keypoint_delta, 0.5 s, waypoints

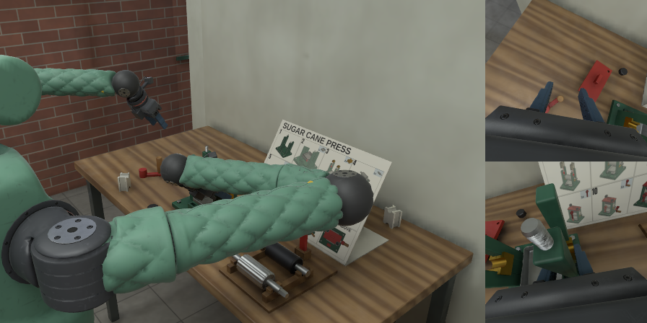R -61 699 1255, 59 65 48, 63 0 -78, 31. L -302 581 1569, 37 82 44, 77 -1 -64, 50. Base. Camera 784, 0 42 91, 100 0 0

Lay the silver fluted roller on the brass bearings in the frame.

R498498499494500509508500491 L502499497510501491492500507 B500500500
